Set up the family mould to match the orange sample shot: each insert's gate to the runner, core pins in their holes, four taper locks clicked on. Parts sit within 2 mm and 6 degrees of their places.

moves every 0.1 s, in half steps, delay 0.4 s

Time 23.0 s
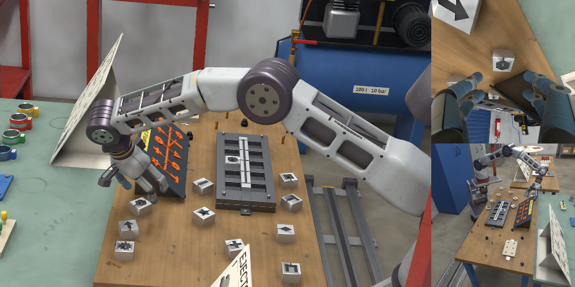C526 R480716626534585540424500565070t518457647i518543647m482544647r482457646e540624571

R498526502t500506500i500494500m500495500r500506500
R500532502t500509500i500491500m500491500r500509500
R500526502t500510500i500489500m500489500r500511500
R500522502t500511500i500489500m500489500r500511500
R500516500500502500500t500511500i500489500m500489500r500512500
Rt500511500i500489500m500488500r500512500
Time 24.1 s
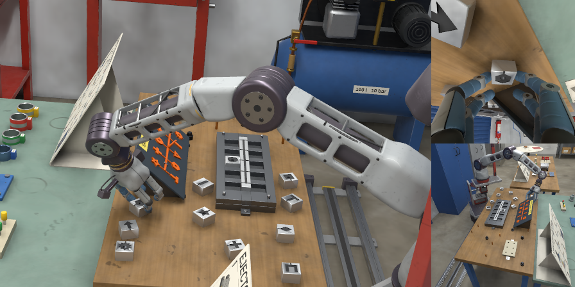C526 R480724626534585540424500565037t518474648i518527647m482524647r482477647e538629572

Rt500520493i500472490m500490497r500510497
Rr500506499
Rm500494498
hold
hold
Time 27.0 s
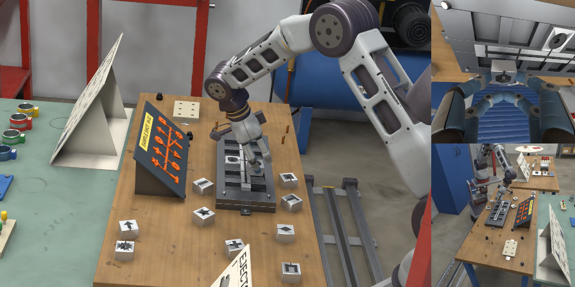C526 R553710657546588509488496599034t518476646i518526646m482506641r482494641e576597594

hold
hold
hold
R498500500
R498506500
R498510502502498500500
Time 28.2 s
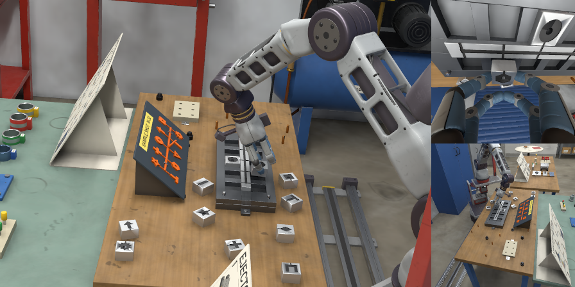C526 R555714663546588510491494599034t518476646i518526646m482506641r482494641e576601600

R500506498
R500504498498500500500
R498504498495500497500
R496508503495500493500
R497510505494500491500
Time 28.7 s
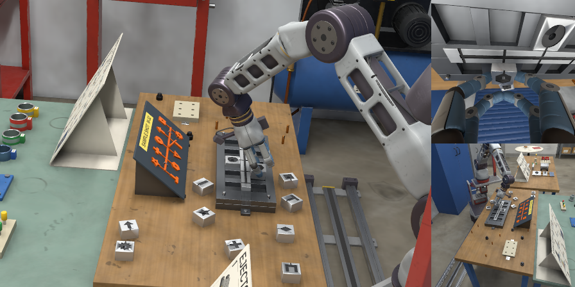C526 R555716662546588510491494599034t518476646i518526646m482506641r482494641e575602600

R498508502493500493500
R498506500495500497500
R500504500500500498500
hold
hold
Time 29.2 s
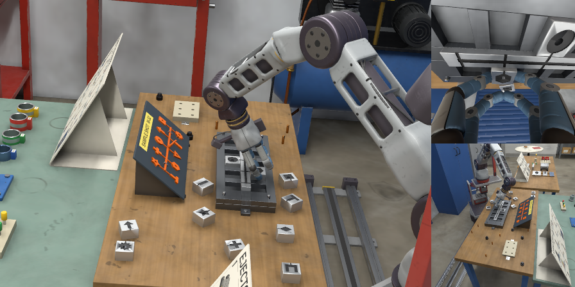C526 R554718663551586506491499600034t518476646i518526646m482506641r482494641e573606602

Rt500512496i500482494m500496498r500504498
Rt500502500i500497500m500499500r500501500
Rt500499500i500501500m500501500r500499500
hold
R500494500t500500499i500501500m500501500r500499500
R498486500t500499500m500501500r500499500
R494470499500496500500t500496500i500503500m500504500r500496500
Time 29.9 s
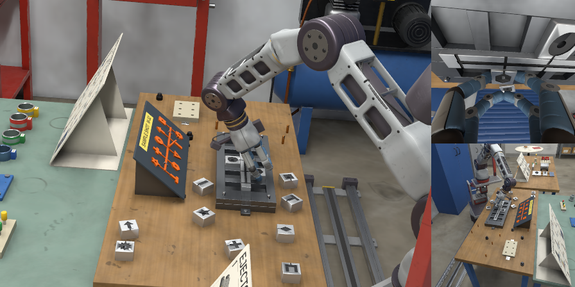C526 R554719663552585505491499600035t518475646i518526646m482507641r482494641e572608603

R483462495500490500500t500494500i500505500m500513503r500487503
R455468488500476500500t500496500i500503500m500517504r500482504
R426482481500460500500t500499500i500501500m500515504r500484504
R398496473500446498500t500502501i500499500m500510503r500489503
R383506470500438498500
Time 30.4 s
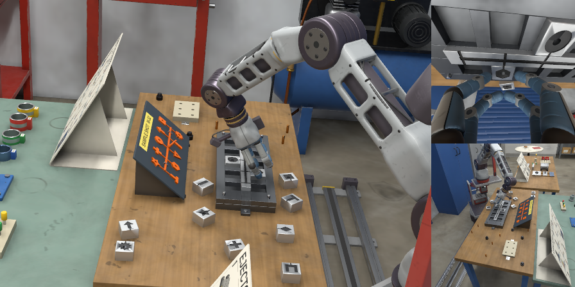C526 R554716663552586505490500600040t518472646i518528647m482509641r482492641e573606602

R387520471500440500500t500501500i500499500m500503501r500497501
R409524477500450500500m500502500
R443522486500468500500r500499500
R472516493500484502500
R489506498500494502500r500499500
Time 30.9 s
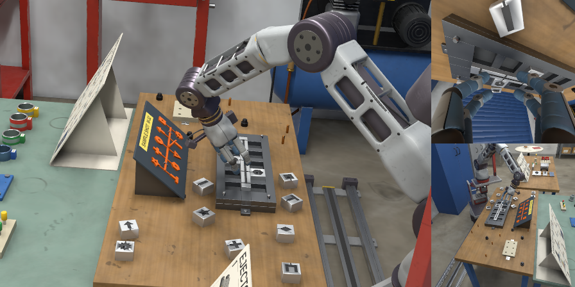C526 R532712658546585524453500588045t518470647i518531647m482528646r482472646e564606592

hold
hold
hold
hold
hold
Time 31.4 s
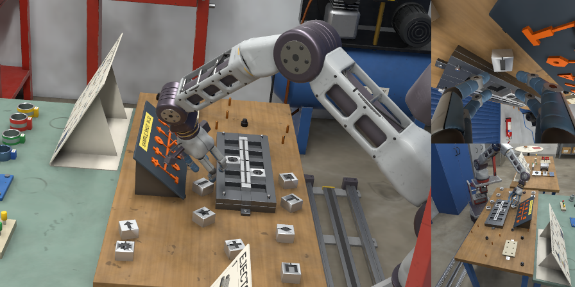C526 R518716654538585536431500573044t518470647i518531647m482530647r482470647e558609588

hold
R500502500
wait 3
R500502500
R500506500
R500510500
R500512500
R498512498
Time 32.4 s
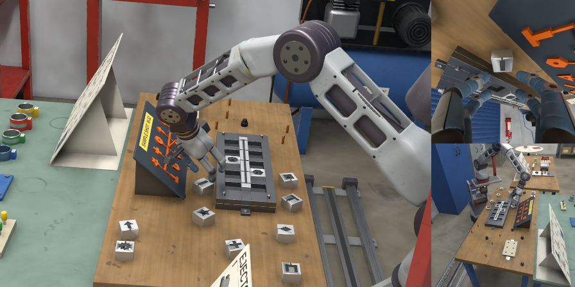C526 R518717654538585536431500573044t518470647i518531647m482530647r482470647e558609588

R498512498
R500512500
R500512500
R500512500
R498512500
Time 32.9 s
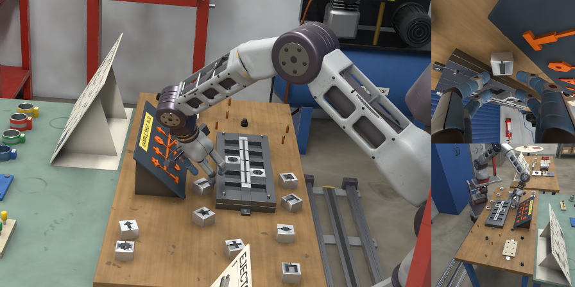C526 R518719654538585536431500573044t518470647i518531647m482530647r482470647e557610588

R500512500
R500510500
R500508500
hold
hold
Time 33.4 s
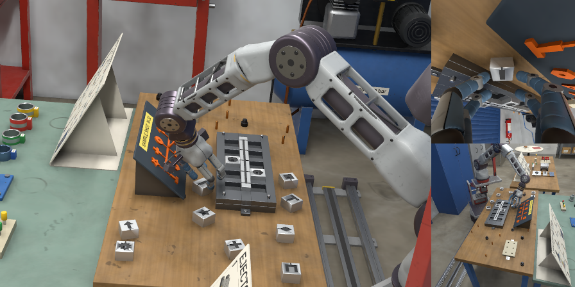C526 R518722654538585536431500573044t518470647i518531647m482530647r482470647e556612589

Rt500502500i500497500m500498500r500502500
Rt500506500i500494500m500494500r500506500
Rt500509500i500491500m500491500r500509500
Rt500499500i500495500m500495500r500510500
Rt500498500i500500499m500495500r500505500
Rt500503499i500497499m500498500
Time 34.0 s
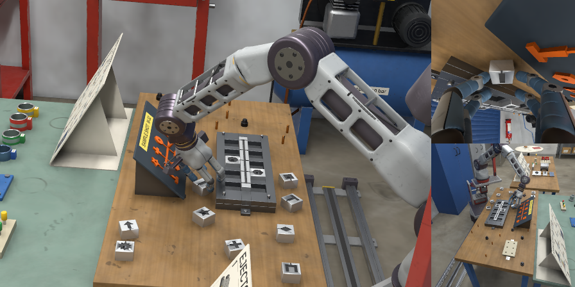C526 R518724654538585536431500573042t518471647i518529647m482529647r482470647e556613589

Rt500511498i500487497m500489497r500509497
Rt500518495i500477493m500481493r500519493
Rt500515495i500480493m500485494r500515494
R500500500t500510497i500486496m500498499r500502499
Rm500504502r500496502
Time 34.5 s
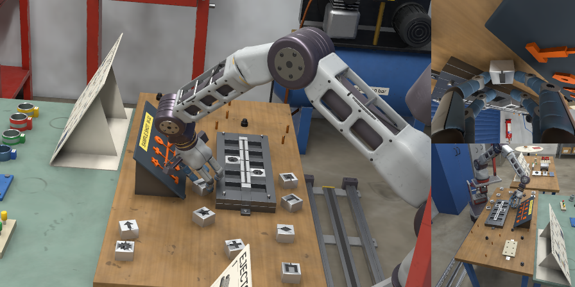C526 R518724654538585536431500573037t518473647i518526647m482521646r482479646e556613589

hold
hold
hold
hold
hold
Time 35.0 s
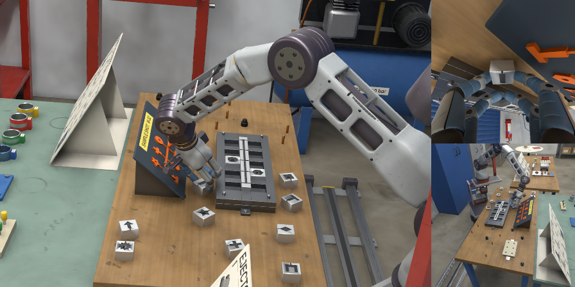C526 R518724654538585536431500573035t518474647i518525647m482510643r482490643e556613589

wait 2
R500492500
R500482500
R505460503500502500500t500511497i500485495m500499499r500501499
R512440512500506500500t500513496i500482494m500496498r500504498
R530426531500518500500t500515495i500479493m500494497r500506497
R550432552500530500500t500517495i500477492m500493497r500507497
R574450574500544502500t500518494i500474490m500492497r500508497
R591470592501554504500t500520493i500471489m500491496r500509496
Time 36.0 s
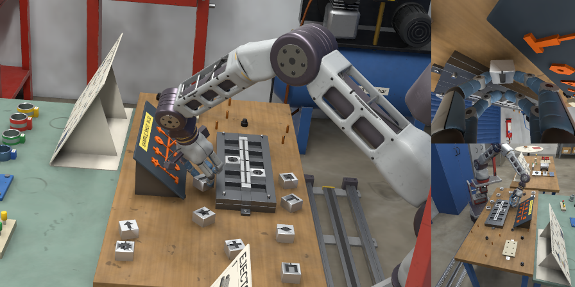C526 R518718655538585535432500573035t519474647i518525647m482510643r482490643e557611588

R599486601501558506500
R599496601501556508500
R589508590503550508500
R574516574505542505500
R549522548505528503500
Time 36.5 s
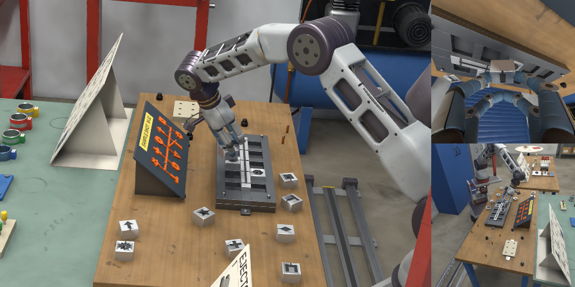C526 R536705673547586520463499593034t519475647i518525647m482506641r482494641e566609598

R529524527502516502500
R510518512
R503512504
hold
hold
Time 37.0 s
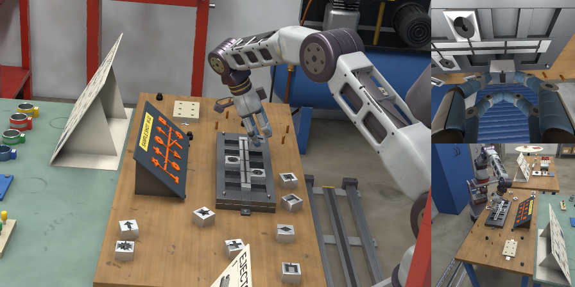C526 R556709691547588504500495600034t519475647i518525647m482506641r482494641e576620615

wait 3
R498500502500500502500
R498504502
R500508502
R500510500
R498510500
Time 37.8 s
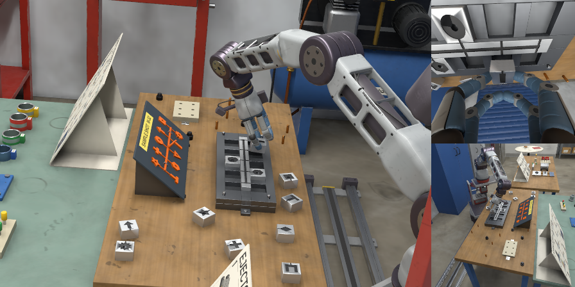C526 R556712692547588504502495600034t519475647i518525647m482506641r482494641e577622617

R494508499
R494506501
R496504501
R498504498
R499504496
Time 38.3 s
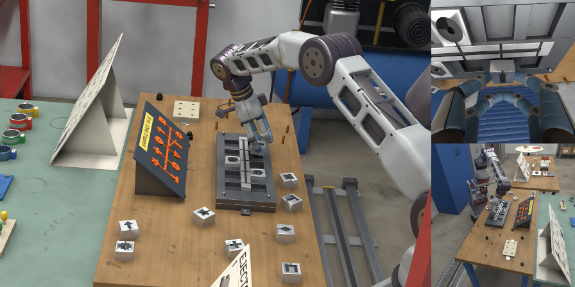C526 R556714693546589504502495600034t519475647i518525647m482506641r482494641e576623617

R500506498498500498500
R498508500497500496500
R496510503495500493500
R497506505492500491500
R497510505493500493500
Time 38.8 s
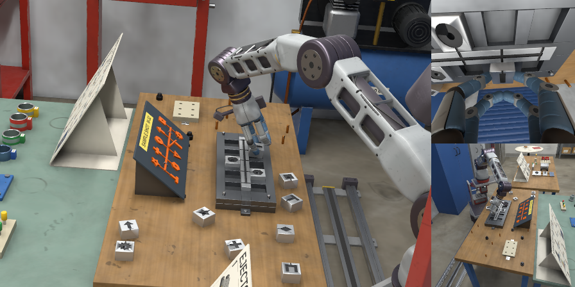C526 R555716692546589504502495600034t519475647i518525647m482506641r482494641e576624617

R498508500497500496500
R500506500500500498500
hold
hold
Rt500510497i501485495m500496498r500504498
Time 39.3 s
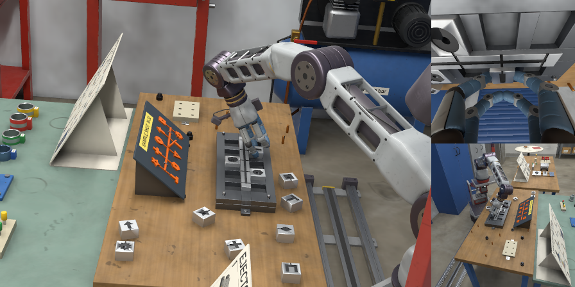C526 R555718693551586499502500600034t519475647i518524647m482506641r482494641e573632620

Rt500501500i500499500m500499500r500501500
Rt500499500i500501500m500501500r500499500
R500500500
R500496498t500499500i500501500m500501500r500499500
R501488496500498500500m500501500r500499500
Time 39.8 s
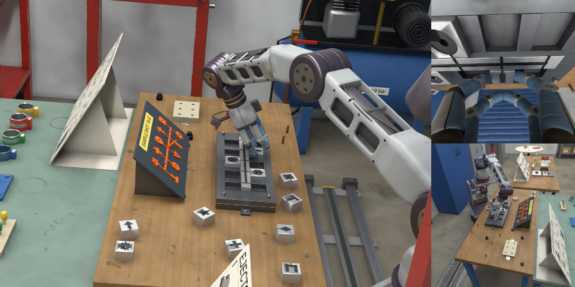C526 R555719693552586499501500600034t519474647i518525647m482506641r482494641e573633620

R509472482501494504500t500496500i500504500m500505501r500495501
R517462467500488510500t500492499i500508499m500516503r500484503
R525468445499478518500t500490500i500511500m500523504r500477504
R532484427498472523500t500490500i500511500m500524504r500476504
R541490412495468527500t500490500i500510500m500520502r500480502
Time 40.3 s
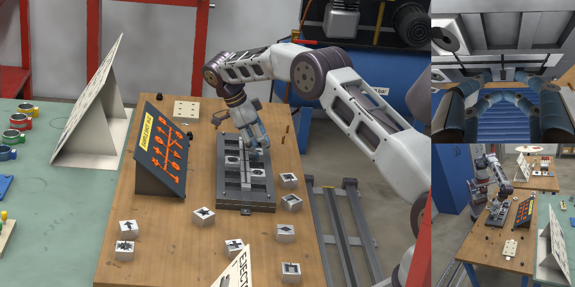C526 R555717692552586500500500600039t519472647i518528647m482508642r482492642e573632620

R547498398491462532500m500514501r500487501
R551504387490458534500t500497500i500503500m500508500r500492500
R553514383486456535500
R550522390483458531500t500502500
R541528410484466525500
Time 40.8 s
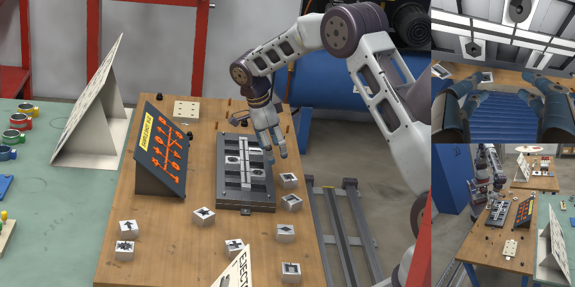C526 R563712674533594508477500597068t519457647i518542647m482537647r482463647e584602606

R529528434487474519500t500501500i500499500
R517518460492484512500
R507510483495494505500
R501504494
hold
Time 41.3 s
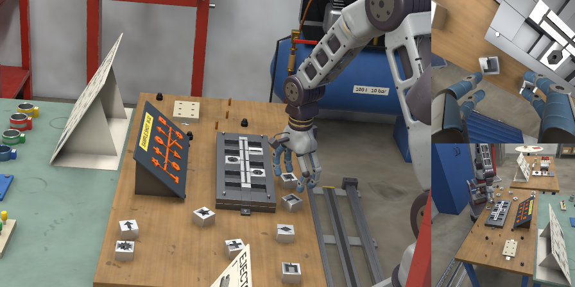C526 R574717647504600503444500583070t519457647i518544647m482542647r482457647e600582592

hold
hold
hold
R502512498t500503500i500497500m500497500r500503500
R501524496t500506500i500494500m500494500r500506500
R502530498t500509500i500491500m500491500r500509500
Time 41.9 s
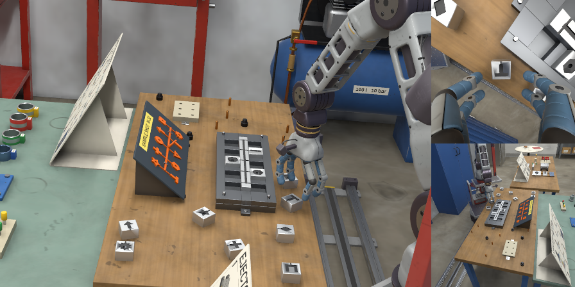C526 R576718643500600500440500580070t519457647i518543647m482543647r482457647e603581591

R500528498500502500500t500510500i500489500m500489500r500511500
R500522498t500511500i500489500m500488500r500512500
R500514498t500511500i500488500m500488500r500512500
R500506500t500511500i500488500m500488500r500512500
Rt500502499i500497499m500497499r500503499
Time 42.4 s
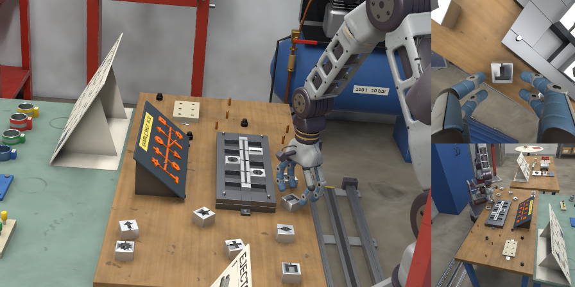C526 R576723642500600500440500580056t519464647i518536647m482536647r482464647e601582593

Rt500508497i500488496m500490496r500509496
Rt500516493i500478491m500483492r500517492
Rt500519493i500475490m500480491r500520492
Rt500521493i500473490m500484494r500516494
Rm500492498r500508498
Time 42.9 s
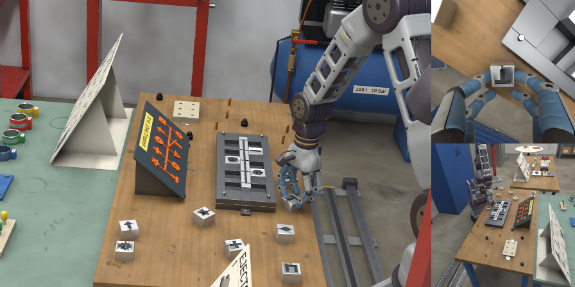C526 R576726642500600500440500580037t519473647i518526647m482521646r482478646e600584595

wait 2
R500494500
R500486500
R500468500
R498452500500502500500
R487448504500514502500
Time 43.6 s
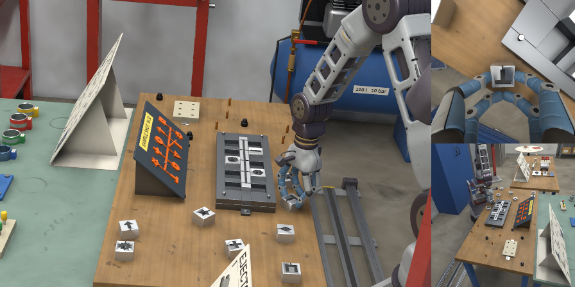C526 R576726642500600500440500580034t519475646i518525646m482506641r482494641e600584595

R471454509498530502500
R450472515499550504500
R436488519501564506500
R432498518504564510500
R442498514504556511500
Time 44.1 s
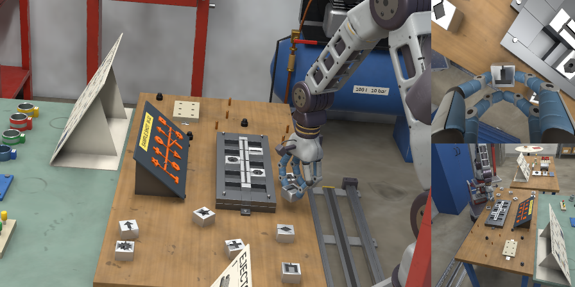C526 R575717642500600500444500583034t519475646i518525646m482506641r482494641e603580590

R461500509503538508500
R479498506503522504500
hold
R498498500500502502500
R500498500500500502500i500472489
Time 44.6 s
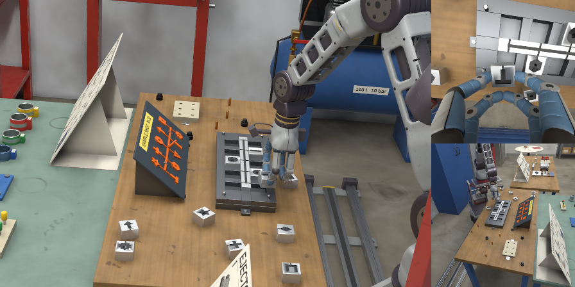C526 R559714647494600503492496600034t519475646i518525647m482506641r482494641e597582590

hold
R500498500
hold
hold
R502500500
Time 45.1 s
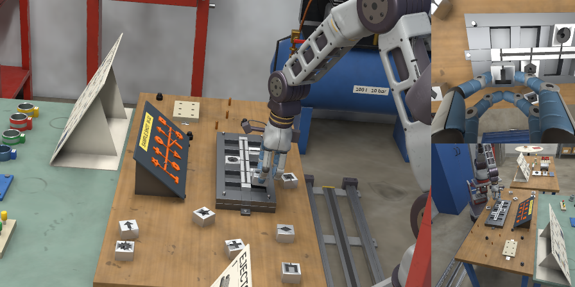C526 R556714647493600505502495600034t519475646i518525646m482506641r482494641e596582590

R504504497502500500500
R504508497
R500510498
R498510500
R494508501
R494506501
R496506501
R500504498
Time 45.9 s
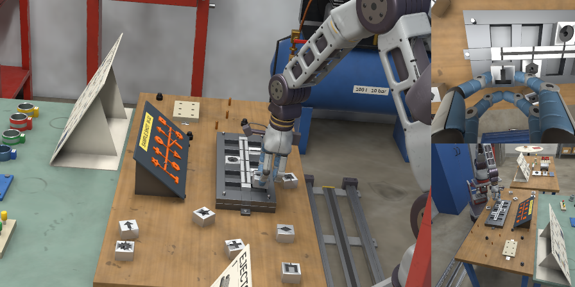C526 R557716647493600506502494600034t519475646i518525646m482506641r482494641e596583590

R501504496
R499504496
R500506500497500496500
R498506502495500493500
R499508504492500491500
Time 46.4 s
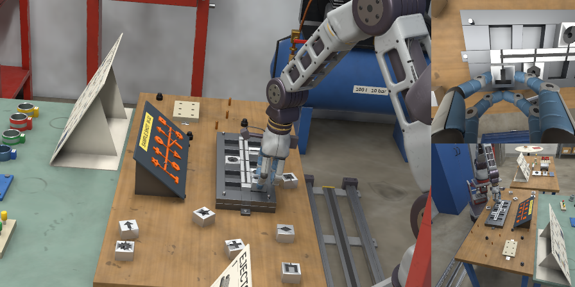C526 R556718647493600506502494600034t519475646i518525646m482506641r482494641e595584592

R498508502493500493500
R498506502
R498502500500500498500
R500500500
hold
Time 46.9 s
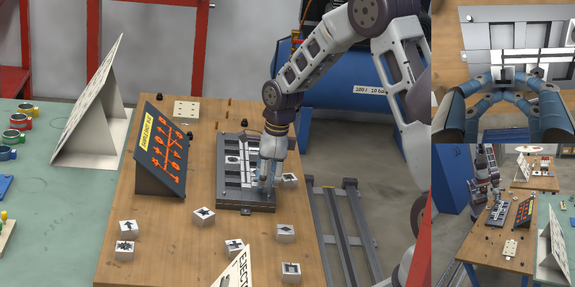C526 R556720647498600502502498600034t519475646i518525646m482506641r482494641e593586594

hold
R500500500t500510497i500485495m500497498r500504498
Rt499500500i500499500m500499500r500501500
Rt500499500i500501500m500501500r500499500
R500498500
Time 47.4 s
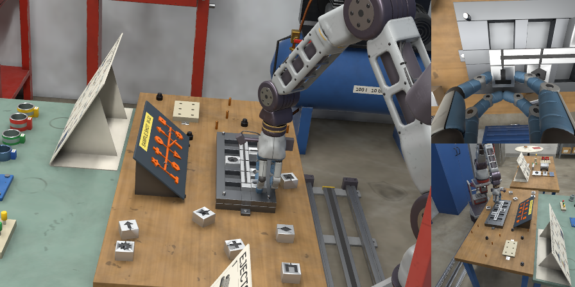C526 R556721647500600501502499600034t519475646i518525646m482506641r482494641e591587595

R500496500t501500500i500501500m500501500r500499500
R500488498t500499500m500501500r500499500
R495476495500502500500t500496500i500504500m500505501r500495501
R490466490500506500500t500491500i500507500m500517504r500483504
R471468473500516500500t500490500i500510500m500524504r500477504
R449476452500526500500t500489500i500511500m500524504r500476504
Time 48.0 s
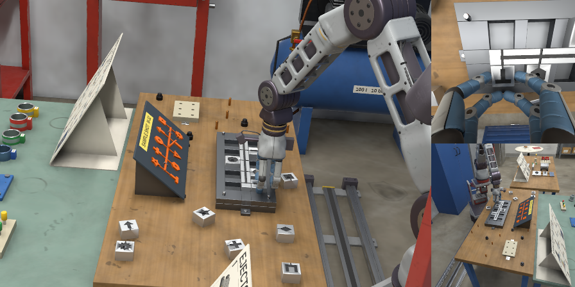C526 R556721647500600501502499600038t519473647i518528647m482507641r482492641e592587595

R425486430500536500500t500489500i500512500m500520502r500480502
R408494417498546500500t500493500i500508500m500513501
R399500408498550500500t500498500i500503500r500493500
R396502406500552500500i500499500
R396500404500552500500t500502500m500502500
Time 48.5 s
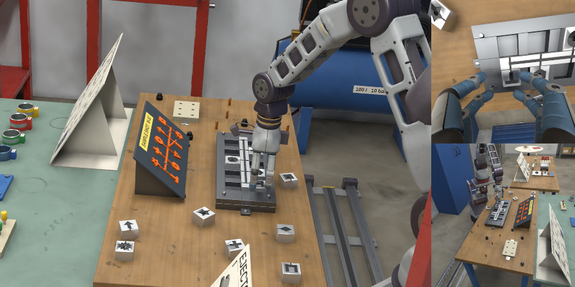C526 R550714641500600501513499599059t519462647i518537647m482529646r482471646e591583588

R394500405498552500500r500499500
R392500405498552502500
R394506407498552502500
R394508407498552502500
R392512407498552500500
